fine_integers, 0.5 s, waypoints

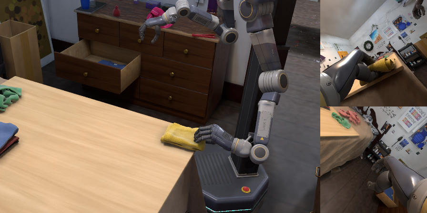R 434 -223 187, 25 -7 -97, 93 -26 25, 39, tips 15 20 124, 22 74 126, 4 74 125, -13 75 122, -28 77 109. L 298 415 43, 73 -43 -53, -46 27 -85, 7, tips 16 -35 124, 22 -57 126, 4 -57 125, -13 -52 123, -27 -53 109. Base. Camera 661 1556 943, -15 -83 -54, -99 14 5
43402,-22330,18708,23269,17754,2277,3932,1462,1983,12416,2150,7384,12575,365,7447,12549,-1257,7458,12175,-2775,7698,10944,29752,41451,4278,-11859,20773,-11522,749,1565,-3474,12405,2152,-5727,12594,358,-5718,12536,-1256,-5227,12255,-2723,-5289,10903,0,0,0

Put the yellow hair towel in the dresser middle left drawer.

43385,-22363,18681,23271,17757,2275,3911,1472,1960,12418,2146,7361,12572,369,7454,12546,-1253,7439,12173,-2700,7685,10943,31303,40506,11322,-12181,20927,-11244,0,1734,-5509,11714,2047,-4466,12162,428,-5089,12253,-1219,-5032,12190,-2722,-5244,10902,1,-1,-5
